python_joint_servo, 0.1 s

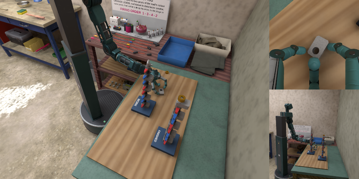R joints 73 15 73 59 -28 96, 297 -526 27, 22 -58 -78, -75 42 -52, 49, tips 0 -32 147, 39 23 153, 19 -11 99. Torso joints 703. Base. Camera -300 -1049 842, 39 56 -73, 83 -56 2
arm.servo_j([1.266, 0.254, 1.280, 1.038, -0.484, 1.671])
arm.gripper.move(0.049)
arm.move_thumb(0.000, -0.032, 0.147)
arm.move_index(0.039, 0.023, 0.153)
arm.move_middle(0.019, -0.011, 0.099)
torso.move(0.703)
base.move(0.000, 0.000, 0.000)

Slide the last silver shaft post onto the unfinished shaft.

arm.servo_j([1.246, 0.332, 1.162, 1.090, -0.448, 1.613])
arm.move_thumb(0.000, -0.031, 0.146)
arm.move_middle(0.019, -0.010, 0.099)
